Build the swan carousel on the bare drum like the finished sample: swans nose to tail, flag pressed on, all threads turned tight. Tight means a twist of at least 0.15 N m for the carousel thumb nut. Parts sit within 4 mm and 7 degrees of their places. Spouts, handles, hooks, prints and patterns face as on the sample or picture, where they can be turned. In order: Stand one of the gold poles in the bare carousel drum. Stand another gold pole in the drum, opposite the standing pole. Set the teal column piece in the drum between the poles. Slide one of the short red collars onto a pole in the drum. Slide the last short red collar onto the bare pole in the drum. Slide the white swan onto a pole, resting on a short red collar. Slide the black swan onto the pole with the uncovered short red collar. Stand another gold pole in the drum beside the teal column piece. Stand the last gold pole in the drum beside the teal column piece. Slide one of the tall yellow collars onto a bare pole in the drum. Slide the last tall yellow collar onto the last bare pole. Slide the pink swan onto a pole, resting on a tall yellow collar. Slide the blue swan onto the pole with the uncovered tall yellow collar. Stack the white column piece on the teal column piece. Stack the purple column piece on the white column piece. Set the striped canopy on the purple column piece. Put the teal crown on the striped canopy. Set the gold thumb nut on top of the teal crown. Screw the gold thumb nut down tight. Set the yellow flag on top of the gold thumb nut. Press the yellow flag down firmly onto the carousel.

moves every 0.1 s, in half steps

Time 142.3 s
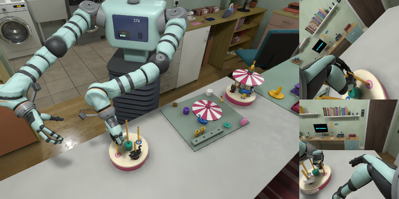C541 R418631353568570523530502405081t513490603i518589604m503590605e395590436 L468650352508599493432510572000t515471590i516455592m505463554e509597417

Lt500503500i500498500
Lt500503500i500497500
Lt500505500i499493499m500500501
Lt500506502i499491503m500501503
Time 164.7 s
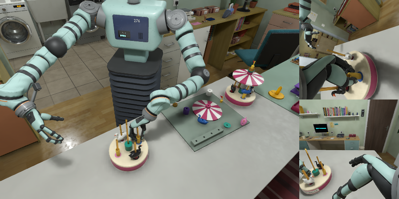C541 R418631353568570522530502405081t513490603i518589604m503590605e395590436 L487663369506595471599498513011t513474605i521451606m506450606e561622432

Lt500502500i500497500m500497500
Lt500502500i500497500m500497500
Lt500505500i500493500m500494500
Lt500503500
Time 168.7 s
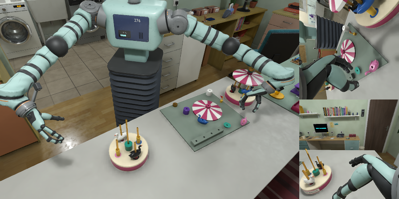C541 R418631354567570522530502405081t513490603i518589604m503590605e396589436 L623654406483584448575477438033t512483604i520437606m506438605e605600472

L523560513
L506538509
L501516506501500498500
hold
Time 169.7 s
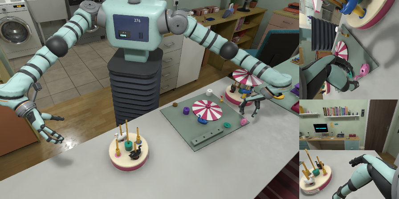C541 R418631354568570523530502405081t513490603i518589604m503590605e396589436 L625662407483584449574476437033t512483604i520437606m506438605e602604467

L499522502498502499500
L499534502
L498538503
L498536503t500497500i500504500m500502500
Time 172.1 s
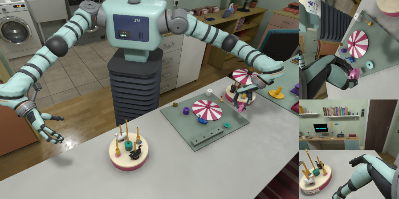C541 R418631354568570523530502405081t513490603i518589604m503590605e396589436 L605642400493584446583475450019t512478605i520445605m505447605e607598480

L425420479499484502500e511460498
L425420479499484502500
L425420479501482503500
L424422477501482503500
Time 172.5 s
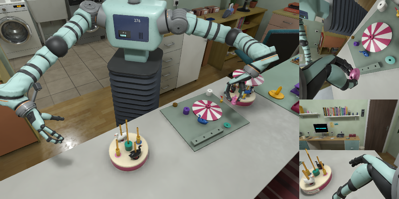C541 R418631354568570523530502405081t513490603i518589604m503590605e395590436 L590625395500584446589475461019t512478604i520446605m505447605e609589479

L420430475499480502500
L414440473499480502500
L405460472499478502500
L398480470499476502500
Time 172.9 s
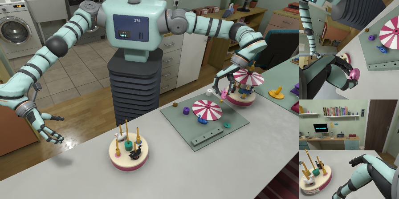C541 R418631354567570522530502405081t513490603i518589604m503590605e395590436 L571614389509584447594475476019t512478604i520446605m505447605e609580472

L396490468498476503500
L397494467498476503500
L397496467499474502500
L396494468497474501500
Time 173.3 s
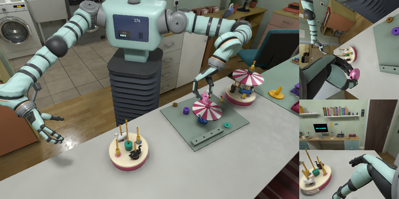C541 R418631353567570522530502405081t513490603i518589604m503590605e395590436 L550613381519584450597475494019t512478604i520446605m505447605e605576458

L394494467497476501500
L394494467499476502500
L393494466499476502500
L393494466497476501500
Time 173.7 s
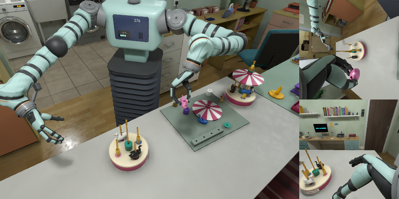C541 R418631353567570522530502405081t513490603i518589604m503590605e395590436 L528613373528584454596475513019t512478604i520446605m505447605e593583439

L393494469497474501500e413526415
L393494469499474502500e404520421
L394494467499476502500e398512429
L394494467497476501500
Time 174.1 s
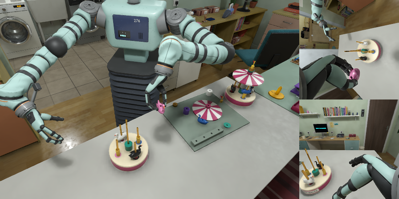C541 R418631353568570522530502405081t513490603i518589604m503590605e395590436 L505613366536584460592475531019t512478604i520446605m505447605e573587421

L396496468497474501500
L397496467497474501500
L397500467497476501500
L400508469497476501500
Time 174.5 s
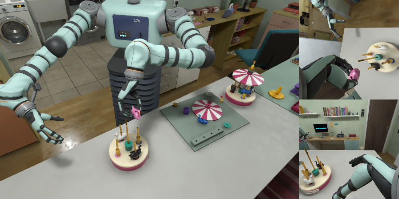C541 R418631353568570522530502405081t513490603i518589604m503590605e395590436 L483613358543584467584475548019t512478604i520446605m505447605e549585411

L410532473497478501500
L424558477497482501500
L450578485497488501500
L476586493
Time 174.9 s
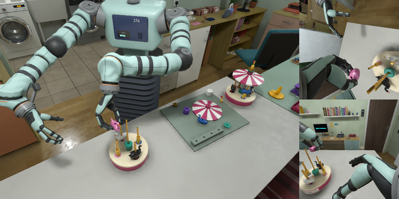C541 R417631353568570523530502405081t513490603i518589604m503590605e395590436 L467626352548584473577475559019t512478604i520446605m505447605e529589410

L494572498499498502500
L502548501
L501524503t501493499i499504499
L501506503t501495499m500503499
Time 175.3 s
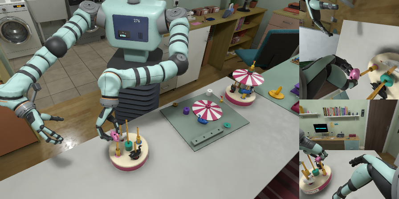C541 R418631353568570523530502405081t513490603i518589604m503590605e395590436 L466638352547584474576476560019t512478604i520446605m505447605e527595412

hold
hold
Lt500494499i499503499
hold
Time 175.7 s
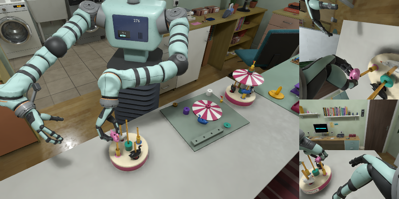C541 R418631353568570523530502405081t513490603i518589604m503590605e395590436 L465638352547584473576476560019t512479605i519446605m505448605e527595412

L503496502
L505496503
hold
hold
hold
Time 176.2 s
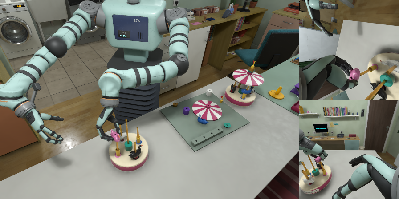C541 R418631353568570523530502405081t513490603i518589604m503590605e395590436 L466638352547584473576476560019t512479605i519446605m505448605e528595412

L503500502501500498500
L506502502507498497500
L506504502508498496500
L505506503505498496500
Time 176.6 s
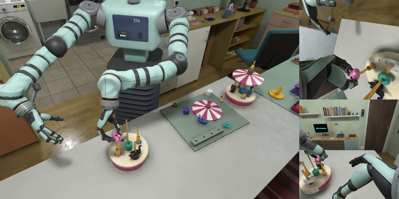C541 R418631353568570523530502405081t513490603i518589604m503590605e395590436 L467639352550584477575472560019t512479605i519446605m505448605e527595412

L503506502
L503508502
L502506504
L501502503
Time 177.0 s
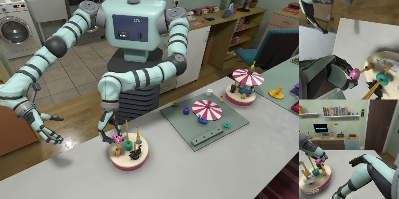C541 R418631353568570523530502405081t513490603i518589604m503590605e395590436 L467641352550584478575471560019t512479605i519446605m505448605e526596412

L501500503
hold
hold
L501504503
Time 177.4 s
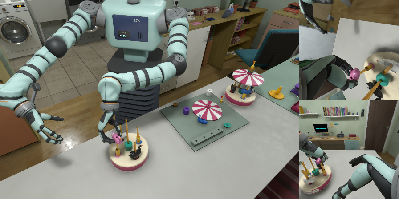C541 R418631353568570523530502405081t513490603i518589604m503590605e395590436 L467642352550584478575471560019t512479605i519446605m505448605e526596412

L501512503
L499526502
L499538502
L499542502
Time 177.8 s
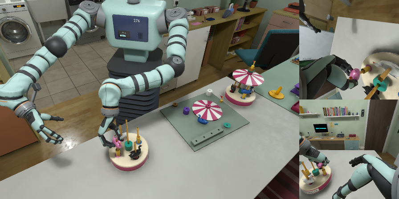C541 R418631353568570523530502405081t513490603i518589604m503590605e395590436 L466649352550584478575471560019t512479605i519446605m505448605e524599414

L496540502
L498532503
L501520503t499495499i500502499m500502499
L501510503t500498500i500501500m500501500
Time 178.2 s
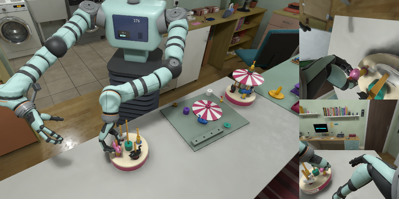C541 R418631353568570523530502405081t513490603i518589604m503590605e395590436 L466656352550584478575471560020t511479605i519446605m505448605e522602415

Lt500501500i500499500m500499500
Lt500501500i500499500m500499500
Lt500502500i500498500m500498500
Lt500502500i500497500m500497500
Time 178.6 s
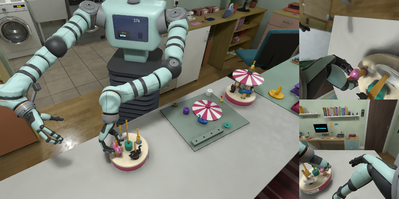C541 R418631353568570523530502405081t513490603i518589604m503590605e395590436 L465656352550584478575471560023t511481605i519444605m505446605e522602415

Lt501504500i500495500m500493500
Lt501502500m500493500
hold
Li501498500
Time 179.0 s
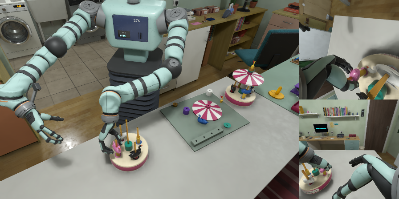C541 R418631353568570523530502405081t513490603i518589604m503590605e395590436 L465656352550584478575471560031t512483605i519440605m505439605e522602415

L503484502
L503468502
L501438503
L501410503i500499500m500499500
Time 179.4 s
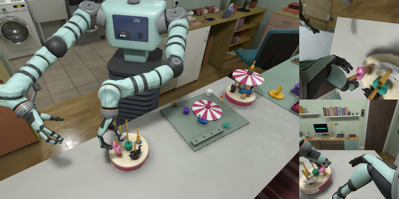C541 R418631353568570523530502405081t513490603i518589604m503590605e395590436 L465647352550584478575471560032t512483605i520439605m505439605e523599414

L502396501
L502392504e504448483
L512394508e514446486
L523398513499498502500
